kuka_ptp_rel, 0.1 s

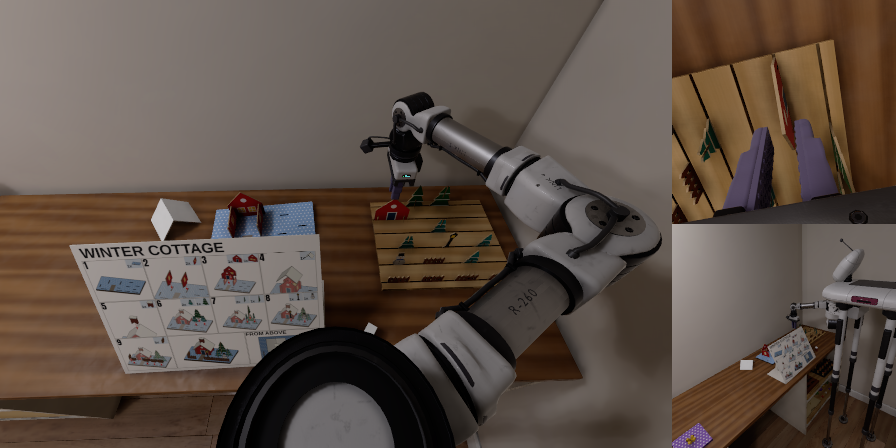R joints 63 94 -95 94 -87 85 -61, 759 -154 130, 0 0 -100, 100 3 0, 18. Torso joints 682. Base. Head 0 53. Camera 244 0 665, 61 0 -80, 0 -100 0

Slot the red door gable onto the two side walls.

PTP_REL {A1 -0.21, A2 -0.80, A3 -0.85, A4 -0.22, A5 -0.85, A6 -0.79, A7 0.06}
